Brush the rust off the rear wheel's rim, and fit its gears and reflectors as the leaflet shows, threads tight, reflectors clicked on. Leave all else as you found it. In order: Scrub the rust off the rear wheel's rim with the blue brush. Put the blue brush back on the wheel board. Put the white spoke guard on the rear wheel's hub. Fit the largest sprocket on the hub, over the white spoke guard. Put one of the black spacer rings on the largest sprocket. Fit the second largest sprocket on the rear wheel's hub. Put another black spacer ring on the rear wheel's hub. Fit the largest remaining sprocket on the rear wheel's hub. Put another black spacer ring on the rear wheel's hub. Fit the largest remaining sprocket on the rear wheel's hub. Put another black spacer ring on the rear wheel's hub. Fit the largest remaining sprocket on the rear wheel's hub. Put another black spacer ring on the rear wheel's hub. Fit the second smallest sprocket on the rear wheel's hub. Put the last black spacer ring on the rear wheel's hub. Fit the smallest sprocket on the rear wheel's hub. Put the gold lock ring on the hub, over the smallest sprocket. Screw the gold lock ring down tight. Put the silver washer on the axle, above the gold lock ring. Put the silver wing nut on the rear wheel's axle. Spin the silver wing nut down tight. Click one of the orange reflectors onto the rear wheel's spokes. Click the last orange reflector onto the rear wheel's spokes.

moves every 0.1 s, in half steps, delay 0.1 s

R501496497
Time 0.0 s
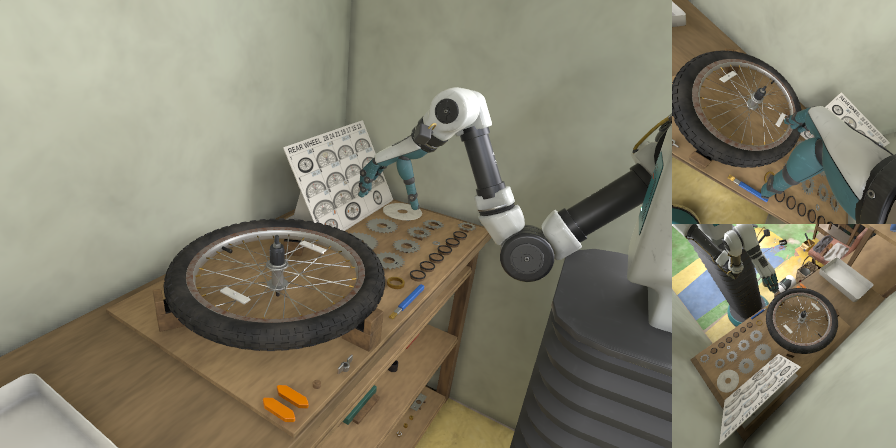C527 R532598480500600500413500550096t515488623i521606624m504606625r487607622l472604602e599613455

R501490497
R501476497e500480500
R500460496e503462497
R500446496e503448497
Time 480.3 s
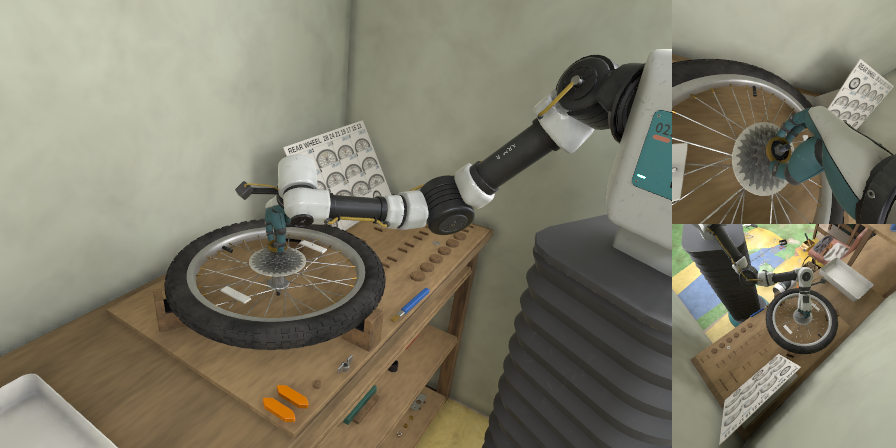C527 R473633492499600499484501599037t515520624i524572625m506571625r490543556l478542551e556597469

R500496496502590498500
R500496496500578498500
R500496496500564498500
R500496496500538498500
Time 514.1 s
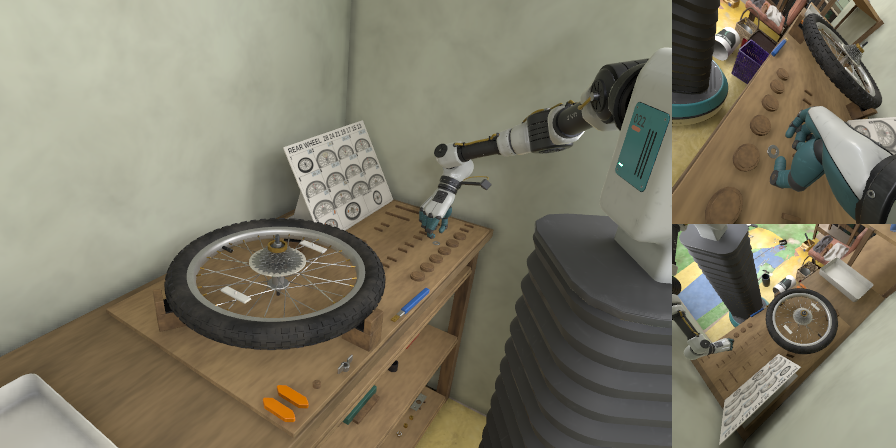C527 R583666568500600500435500424019t517523607i517571608m506543574r490540566l479539559e632574533

R503526496
R502528495
R500516496
R502510495
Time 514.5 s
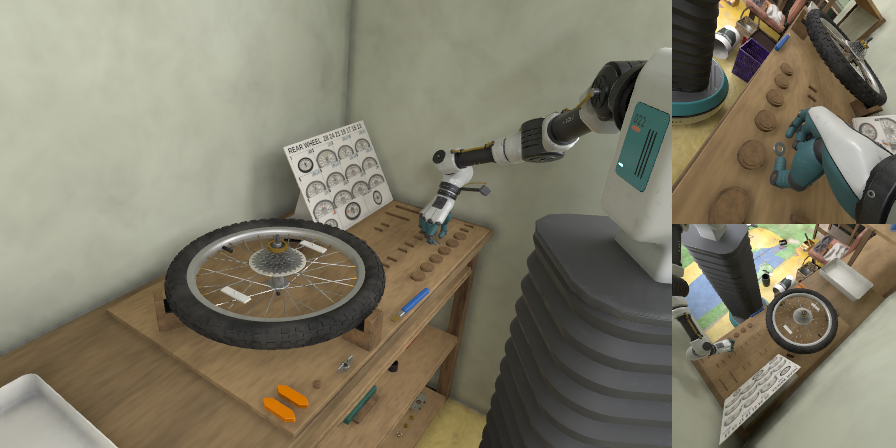C527 R583672568500600500435499424019t517523607i517571608m506543574r490540566l479539559e627580530

R502506495
hold
hold
hold
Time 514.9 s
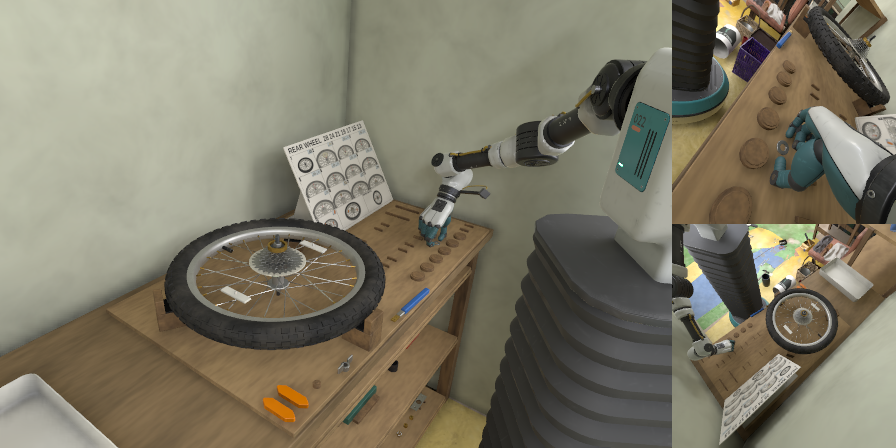C527 R583673568500600500435500424019t517523606i517571607m506543574r490540566l479539559e625581529

hold
R502498495
Ri500501501
R501498493
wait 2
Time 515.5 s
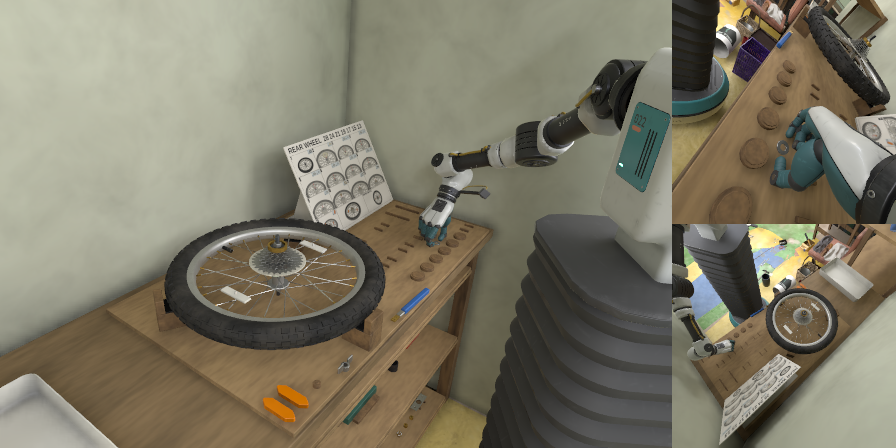C527 R583673568500600500435500424019t517523606i517570607m506543574r490540566l479539559e624581529

hold
R504496491
hold
hold
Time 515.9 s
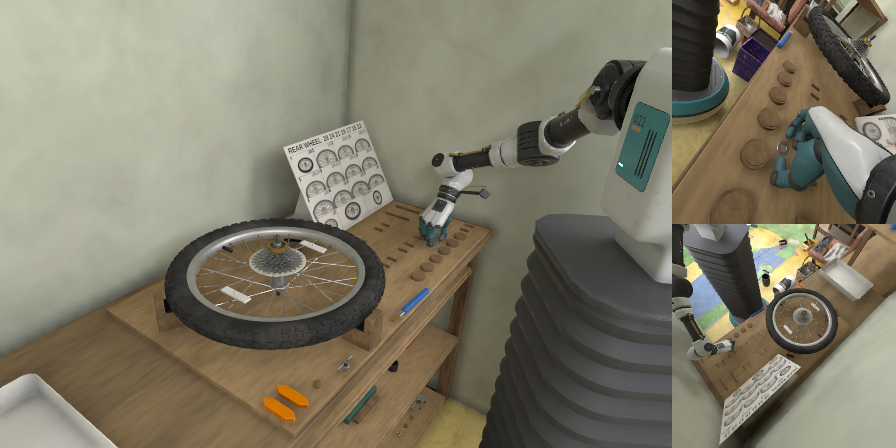C527 R584673568500600500435500424019t517523606i517571607m506543574r490540566l479539559e626581529

hold
Rt500505500i500496501
hold
Ri500495500
Rt501502500i501495500
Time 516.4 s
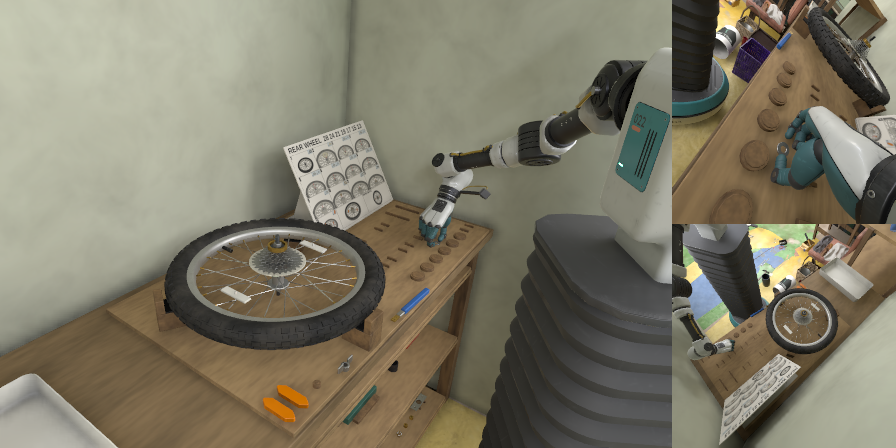C527 R583673568500600500435500424014t517527607i517568608m506543574r490540566l479539559e626581529

Ri501495500
Rt500497500i501495500
Ri500495500
Ri500495500
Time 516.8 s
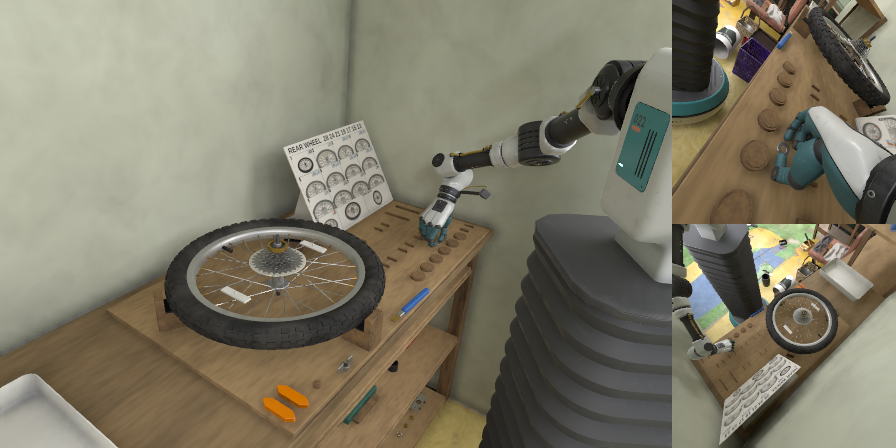C527 R583673568500600500435500424012t517526606i518563608m506543574r490540566l479539559e626581529

Ri500495500
Ri501495500
Ri501495500
Ri501495500
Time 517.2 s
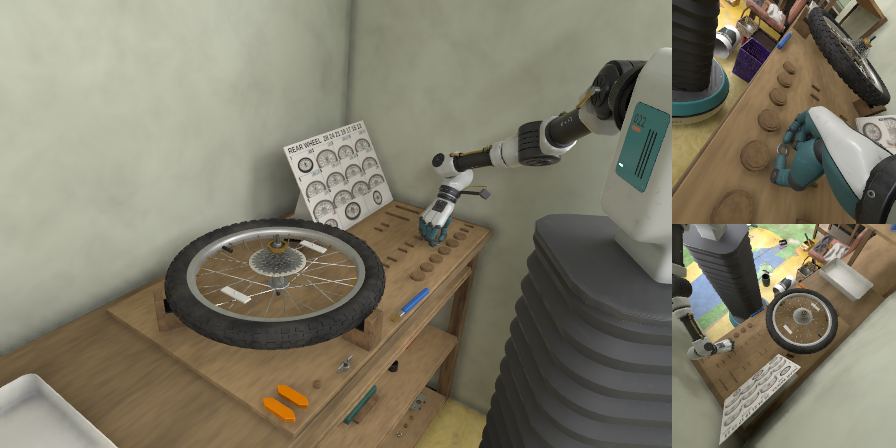C527 R583673568500600500435500424011t517525606i519558608m506543574r490540566l479539559e626581529

Ri500495500
Ri500495500
Rt500501499i500499499
Rt500504499i501497498m500500499r500500499l500500499
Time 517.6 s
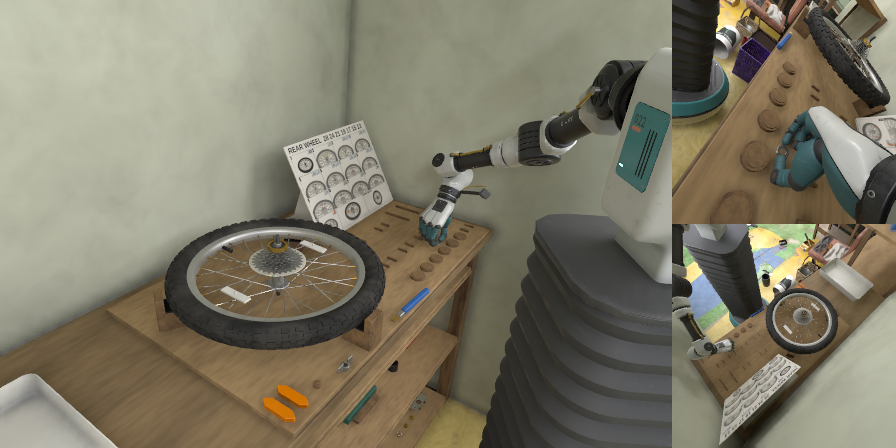C527 R583673568500600500435500424011t517524607i518557608m506543574r490540566l479539559e626581529

Rt500505498m500500497r500500497l501500497
hold
Rm500500497r500500497
Rm500500497r500500497l500500498
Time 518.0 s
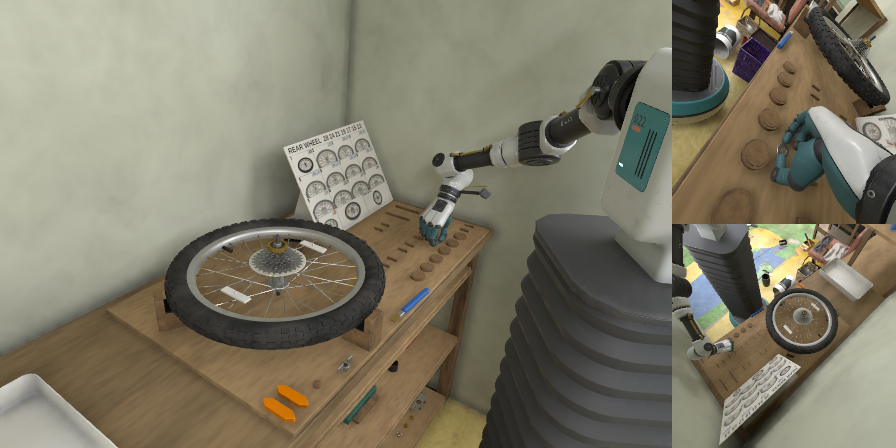C527 R584673568500600500435500424010t518526607i519558608m506543571r490540563l479539557e626580529

R502494495m500500497l500500498
R502490495m500500497r500500497l500500498
R500482496m500500497l500501498
R498476497
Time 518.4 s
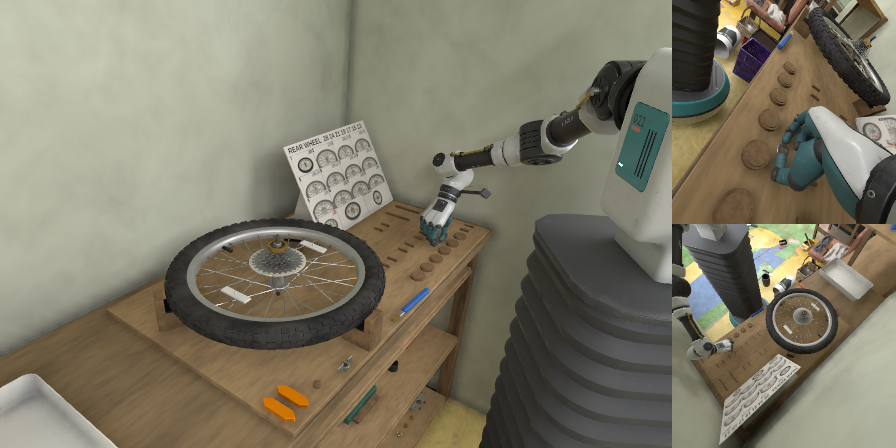C527 R584672568500600500435500424009t518527607i519559609m506543567r490540560l479540554e628579530

R500474496t499502499m500501498r500501498l500501498
R502476495
R501474497
R500472496i501494497m500500499r500502499
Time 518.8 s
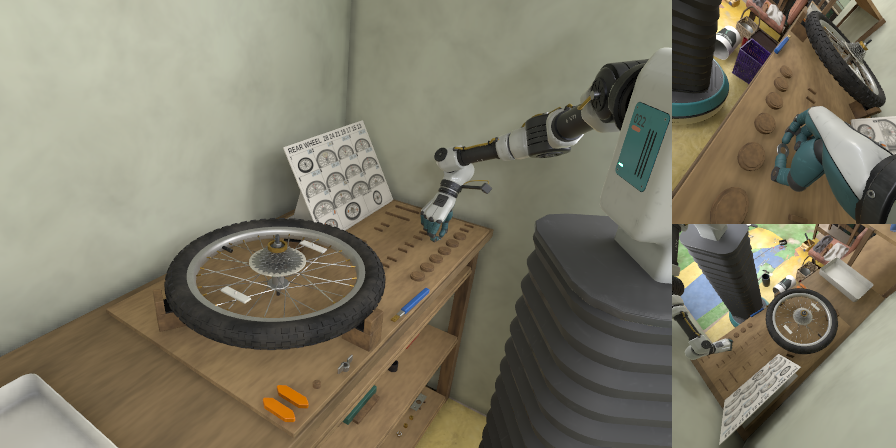C527 R584668568500600500435500424010t517527607i519559609m506544565r490541558l478541552e632575532

R500474496
hold
hold
hold
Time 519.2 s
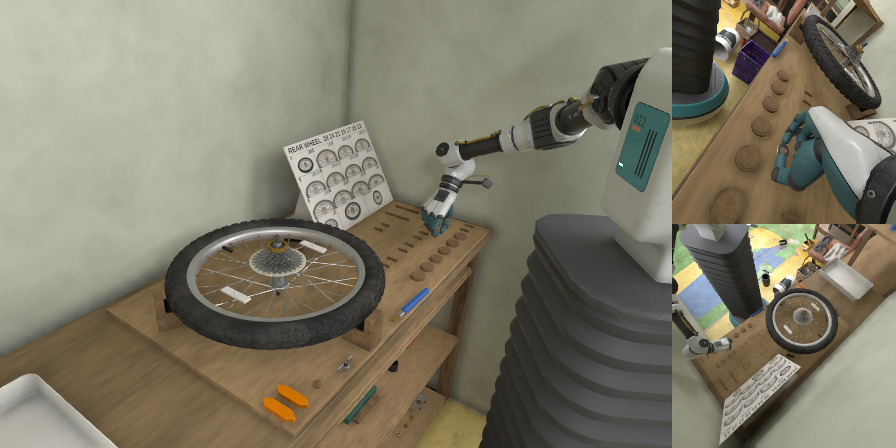C527 R584665568500600500435500424010t517527607i519559609m506544564r490542557l478541552e634572534

R481486490
R459474484502502499500
R439462477504504500500
R431456470
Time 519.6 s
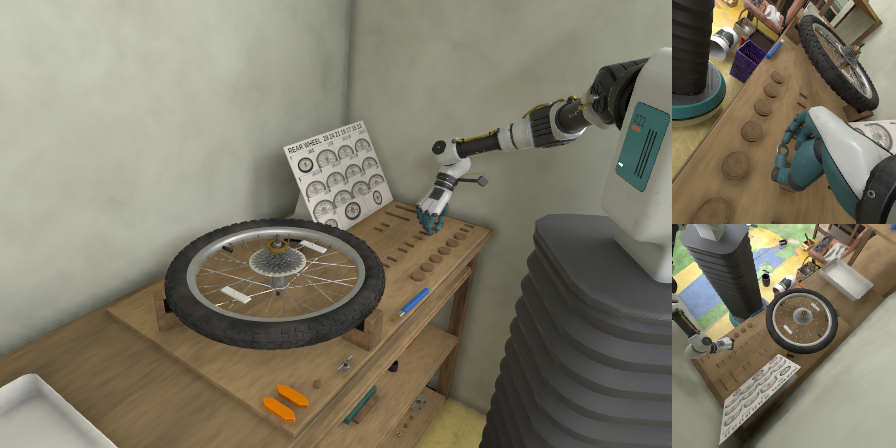C527 R576661566500600501434501425010t517527607i519558609m506544564r490542557l478541552e634569535

R426454459
R429458450
R434462443497500499500
R436464439496500500500
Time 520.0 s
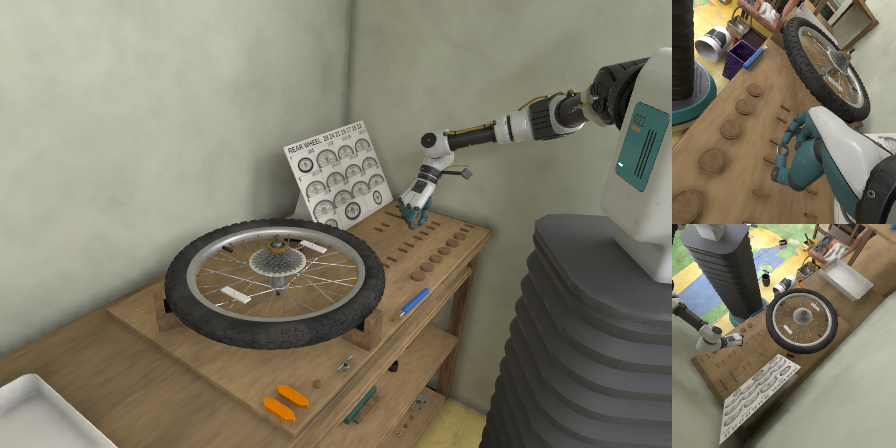C527 R561653556500600501434501425010t517527607i519558609m506544564r490542557l478541552e633567536

R439466436496498500500
R440468433496498500500
R440468433497498502500
R436466435498496501500
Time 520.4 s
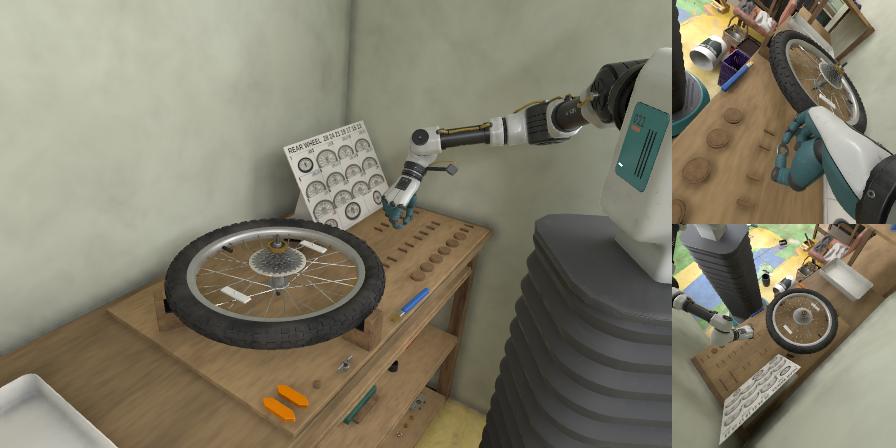C527 R548647543500600498435499424010t517527607i519558609m506544564r490542557l478541552e630571535

R435466440
R432468444
R430468448
R426466450501500502500
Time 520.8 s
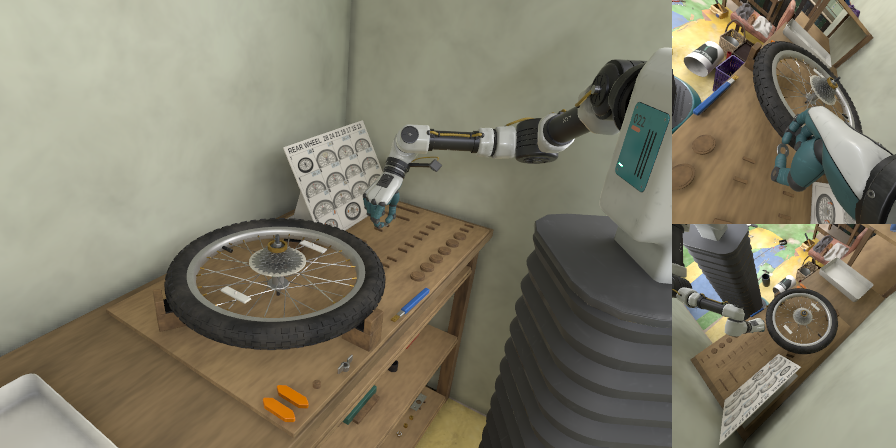C527 R534640531500600498436498423010t517527607i519558609m506544564r490542557l478541552e622582528

R424466455503502501500
R423466456503504501500
R421466457503504501500
R421468457502504499500
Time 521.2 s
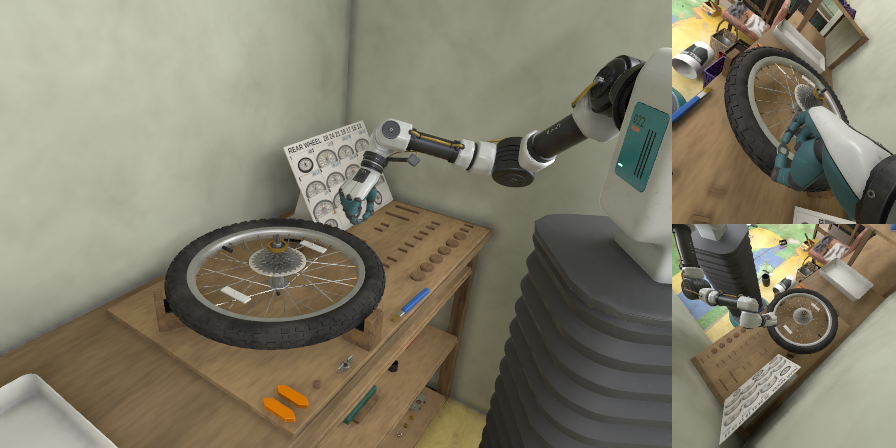C527 R517634522500600499434499424010t517527607i519558609m506544564r490542557l478541552e606591517

R423468456
R425468452502502499500
R427468451502502499500
R428468449
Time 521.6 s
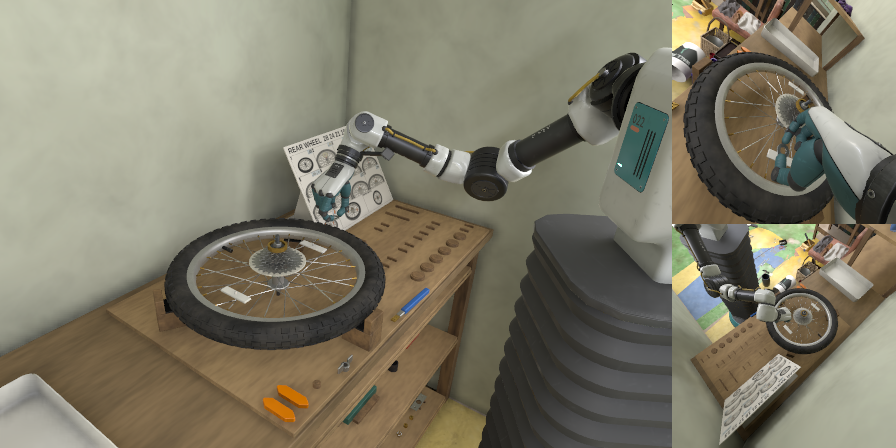C527 R501628513501600499433500426010t517527607i519558609m506544564r490542557l478541552e587593504

R429470446500500500500
R429474443500498500500
R431478442
R432482440501498502500
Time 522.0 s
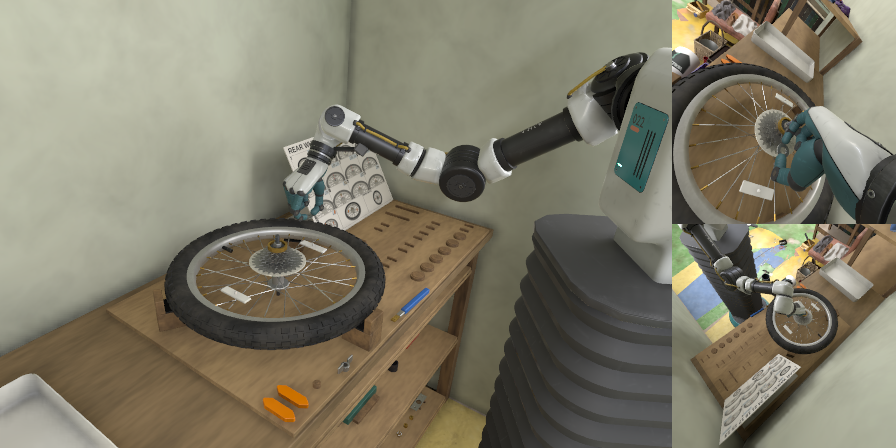C527 R485623501502600499434500425010t517527607i519558609m506544564r490542557l478541552e570586492

R435492440502498503500
R441504448502498503500
R463518466502498503500
R484524484
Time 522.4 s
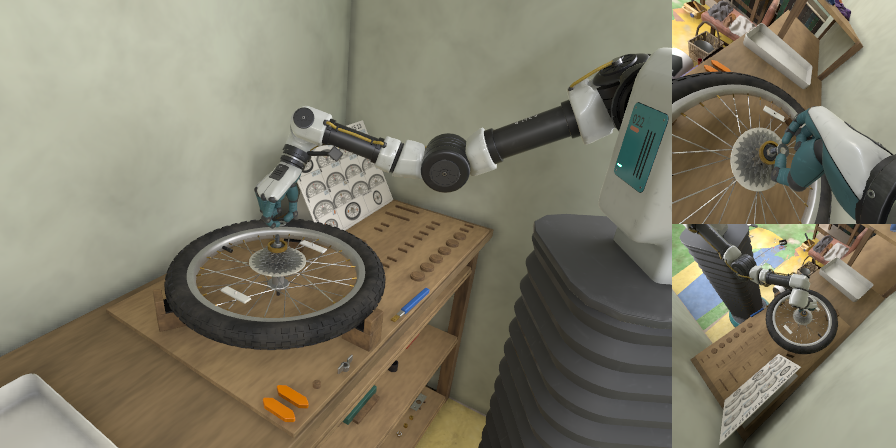C527 R473625491501600499435500424010t517527607i519558609m506544564r490542557l478541552e560577482

R498518497
hold
hold
R503496496
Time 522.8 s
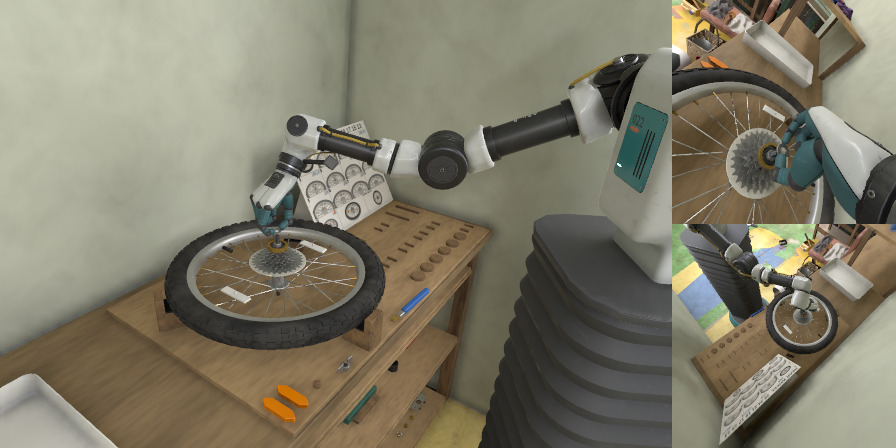C527 R472627491500600500435500424010t517527607i519558609m506544564r490542557l478541552e559577482

hold
hold
hold
hold
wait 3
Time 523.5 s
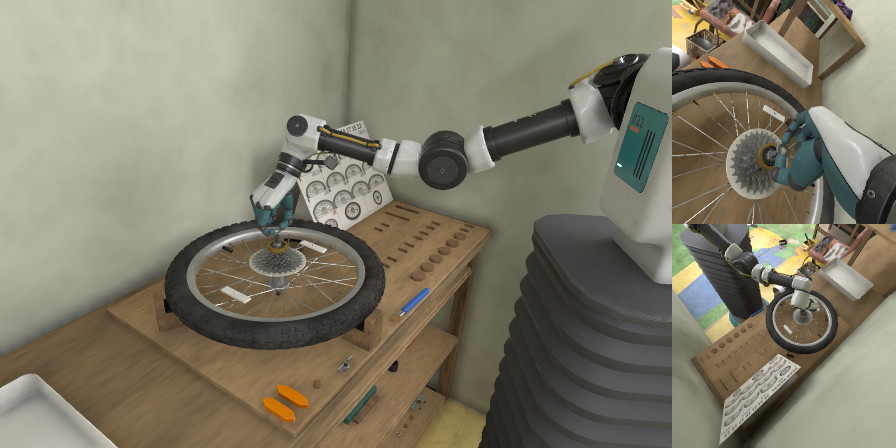C527 R472627491500600500435500424010t517527607i519558609m506544564r490542557l478541552e559577482

R504496500
hold
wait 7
R503502498
R503508498
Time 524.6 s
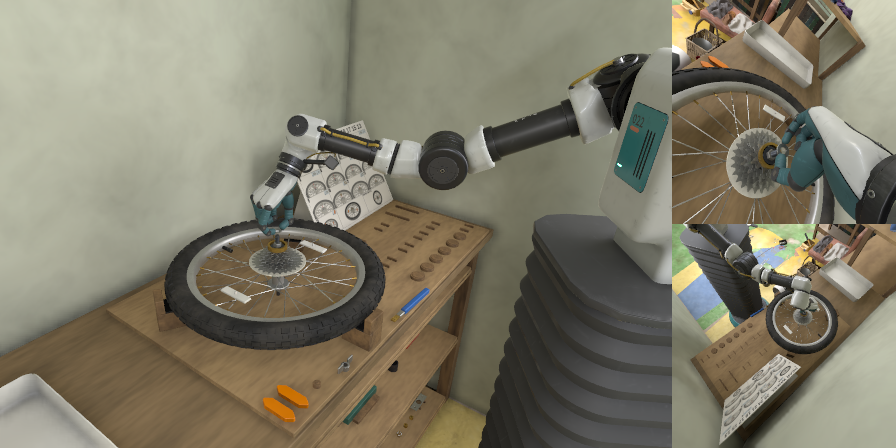C527 R472627491500600500435500424010t517527607i519558609m506544564r490542557l478541552e559577482

R503508498
R503504498
R503502498
R503504498
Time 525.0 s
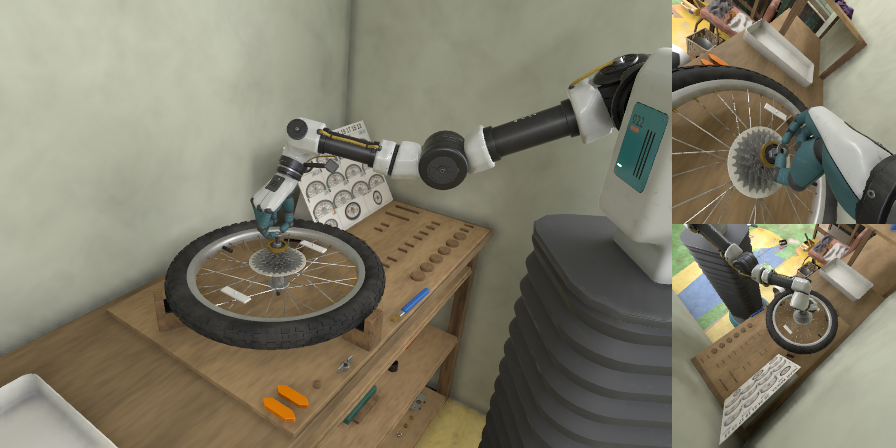C527 R472630491500600500435500424010t517527607i519558609m506544564r490542557l478541552e559577482

R503504498
R503502498
R503504496
R503508496
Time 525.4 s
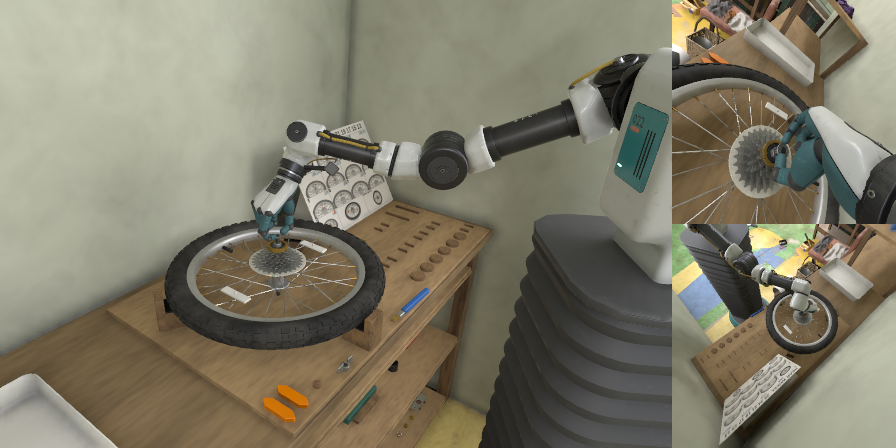C527 R473631491500600500435500424010t517527607i519558609m506544564r490542557l478541552e559577482

R501510497
R503510498
R503504498
hold
